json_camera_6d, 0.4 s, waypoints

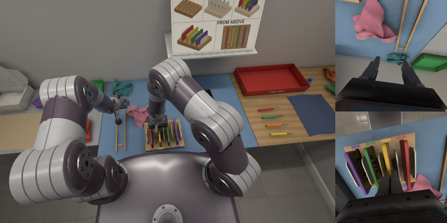R -49 101 828, 0 49 87, -99 11 -6, 8. L -259 -47 836, -3 -10 99, -100 4 -2, 60. Base. Head -3 60. Camera 1667, 0 -50 -87
{"right": {"position": [-0.049, 0.101, 0.828], "rotation": [0.127, 0.863, -0.489, -0.992, 0.111, -0.062], "gripper": 0.008}, "left": {"position": [-0.259, -0.047, 0.836], "rotation": [0.039, 0.994, 0.099, -0.999, 0.042, -0.024], "gripper": 0.060}, "base": [0.000, 0.000, 0.000], "head": [-0.051, 1.051]}

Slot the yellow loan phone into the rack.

{"right": {"position": [-0.048, 0.101, 0.832], "rotation": [0.127, 0.864, -0.488, -0.992, 0.110, -0.062], "gripper": 0.000}, "left": {"position": [-0.259, -0.047, 0.836], "rotation": [0.041, 0.994, 0.099, -0.999, 0.043, -0.024], "gripper": 0.060}, "base": [0.000, 0.000, 0.000], "head": [-0.053, 1.048]}
